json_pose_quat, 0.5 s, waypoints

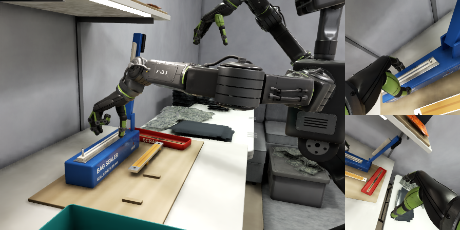R 423 69 405, 0 0 -100, 100 0 0, 96, tips 15 -12 123, 21 106 124, 4 106 125, -13 107 122, -28 104 102. L 578 447 123, 4 -2 -100, -97 -26 -3, 57, tips 15 -11 125, 24 -82 125, 6 -84 125, -10 -40 63, -21 -39 57. Base. Camera 39 1050 385, 46 -85 -25, -87 -48 4
{"right": {"position": [0.423, 0.069, 0.405], "rotation": [0.001, 0.707, 0.707, -0.001], "gripper": 0.096, "thumb": [0.015, -0.012, 0.123], "index": [0.021, 0.106, 0.124], "middle": [0.004, 0.106, 0.125], "ring": [-0.013, 0.107, 0.122], "little": [-0.028, 0.104, 0.102]}, "left": {"position": [0.578, 0.447, 0.123], "rotation": [0.002, -0.793, 0.609, -0.022], "gripper": 0.057, "thumb": [0.015, -0.011, 0.125], "index": [0.024, -0.082, 0.125], "middle": [0.006, -0.084, 0.125], "ring": [-0.010, -0.040, 0.063], "little": [-0.021, -0.039, 0.057]}, "base": [0.000, 0.000, 0.000]}

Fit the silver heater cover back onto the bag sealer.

{"right": {"position": [0.422, 0.069, 0.405]}, "left": {"position": [0.511, 0.358, 0.101], "rotation": [0.001, -0.786, 0.618, -0.007], "gripper": 0.056, "middle": [0.006, -0.082, 0.125], "ring": [-0.010, -0.040, 0.066], "little": [-0.021, -0.039, 0.059]}}
